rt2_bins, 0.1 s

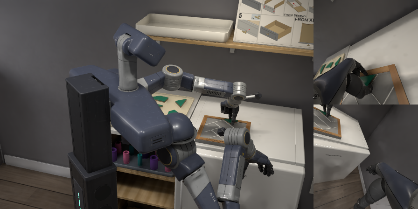R 382 -271 947, 0 0 -100, 100 0 0, 96, tips 15 -12 123, 21 106 124, 4 106 125, -13 107 122, -28 104 102. L 675 149 887, 0 -1 -100, -47 -88 0, 19, tips 15 -23 124, 16 -68 125, 7 -45 63, -10 -42 56, -22 -42 51. Base. Camera -509 -1020 1808, 48 75 -46, 84 -54 1

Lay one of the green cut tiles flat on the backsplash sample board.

0 128 128 128 128 128 128 0 128 128 128 128 128 128 128 128 128 128 128 128 128 128 128 128 128 130 128 128 128 200 128 128 128 128 127 128 128 128 128 128 128 128 128 128 128 128 128 128
